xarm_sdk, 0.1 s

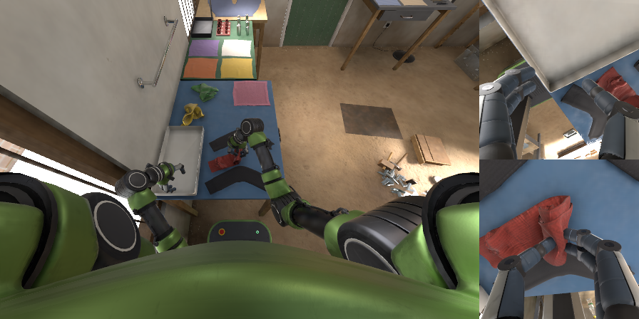R 510 5 822, 1 -6 -100, 4 -100 6, 9, tips 0 -13 144, 12 13 145, -12 14 145. L 342 285 882, 13 -7 -99, 84 -51 15, 66, tips 0 42 146, 12 -41 147, -12 -41 147. Base. Head 0 63. Camera 95 1 1575, 45 0 -89, 0 -100 0
right.set_servo_cartesian([509.5, 5.5, 821.6, 176.5, -0.2, 2.4])
right.set_gripper_position(63)
right.move_thumb(0.0, -13.0, 143.9)
right.move_index(11.5, 13.3, 145.4)
right.move_middle(-11.5, 13.7, 145.2)
left.set_servo_cartesian([342.5, 285.0, 881.8, 171.2, -0.3, 58.7])
left.set_gripper_position(447)
left.move_thumb(0.0, 42.0, 145.5)
left.move_index(11.5, -41.4, 146.7)
left.move_middle(-11.5, -41.4, 146.7)
base.move(0.0, 0.0, 0.0)
head.move(0.0, 63.1)

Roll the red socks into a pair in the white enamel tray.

right.set_servo_cartesian([505.8, 21.0, 825.7, 168.3, -0.1, 6.2])
right.set_gripper_position(42)
right.move_thumb(0.0, -11.5, 143.3)
right.move_index(11.5, 12.0, 144.8)
right.move_middle(-11.5, 12.2, 144.6)
left.set_servo_cartesian([342.5, 285.1, 881.7, 171.2, -0.3, 58.7])
left.set_gripper_position(446)
left.move_thumb(0.0, 42.3, 145.5)
left.move_index(11.5, -40.5, 146.7)
left.move_middle(-11.5, -40.5, 146.6)
base.move(0.1, 0.1, 0.0)
head.move(0.1, 63.0)
